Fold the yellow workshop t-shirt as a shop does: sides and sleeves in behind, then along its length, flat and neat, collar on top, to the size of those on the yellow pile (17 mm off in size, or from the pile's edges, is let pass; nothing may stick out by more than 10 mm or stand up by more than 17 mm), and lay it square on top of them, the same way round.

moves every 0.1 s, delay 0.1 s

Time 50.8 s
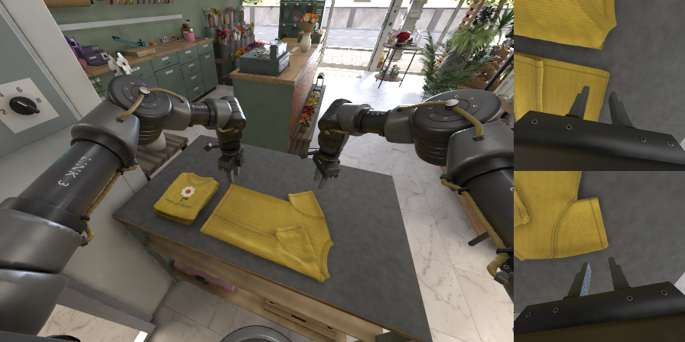C543 R561633375500600499484501599033e583541321 L477633383499600500541500591036e443539336

R498513500500501500500 L499514500e498515502
R498515500 L498515500
R497516500501501500500 L499516500500499500500
R498516501501502500500 L499516500
R498516501 L499516500
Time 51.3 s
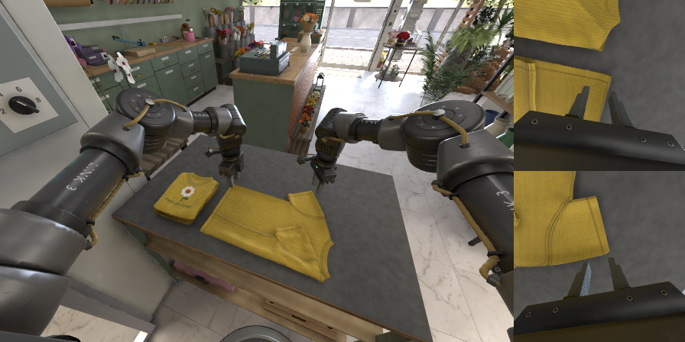C543 R559640375500600500486500599033e582545322 L476640383500600500540500592036e443545337

R498516500500501500500 L499516500
R498514500500501500500 L499514500
R499511500 L499512500
R499510500500501500500 L500509500
L500506500
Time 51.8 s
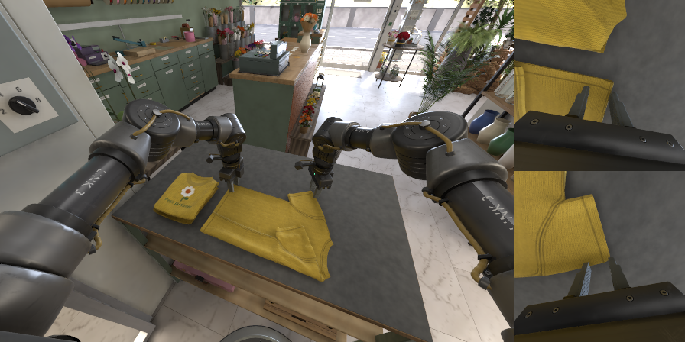C543 R559647375500600500488500599033e581551323 L476647383499600500540500592036e443551337

L500503500500500499500
hold
hold
R500500500
R500501500
R500502500 L500501500
